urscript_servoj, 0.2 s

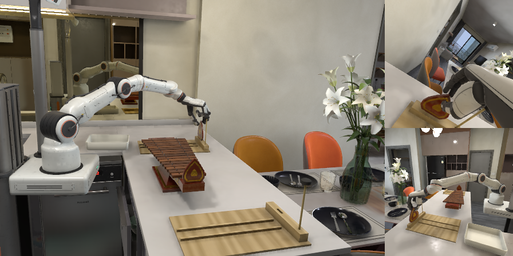R joints -50 61 39 -65 54 54, 733 619 151, 30 4 -95, 95 11 31, 22, tips 21 45 177, 34 88 178, 9 88 178, -14 57 94, -31 55 84. Torso joints 585. Base. Camera 444 -1320 589, 12 96 -24, 99 -11 5
servoj([-0.8812, 1.0691, 0.6838, -1.1393, 0.9489, 0.9512])
rq_move(214)
set_thumb([0.021, 0.045, 0.177])
set_index([0.034, 0.088, 0.178])
set_middle([0.009, 0.088, 0.178])
set_ring([-0.014, 0.057, 0.094])
set_little([-0.031, 0.055, 0.084])
set_torso([0.585])
set_base([0.000, 0.000, 0.0000])

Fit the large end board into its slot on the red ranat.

servoj([-0.8814, 1.0791, 0.7029, -1.1556, 0.9261, 0.9905])
set_thumb([0.022, 0.045, 0.177])
set_little([-0.030, 0.055, 0.084])
